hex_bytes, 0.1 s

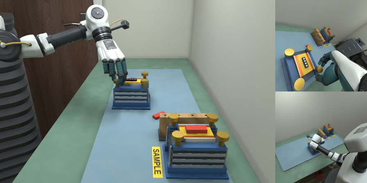R -75 278 716, 0 100 0, 52 1 -85, 31, tips 15 24 124, 24 70 125, 7 70 126, -10 40 65, -22 40 58. Base. Camera 398, -1 41 91, 100 1 0

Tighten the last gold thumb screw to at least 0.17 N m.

8018068058037F9581AE7800800800800800800800800800800800800800800800800800800
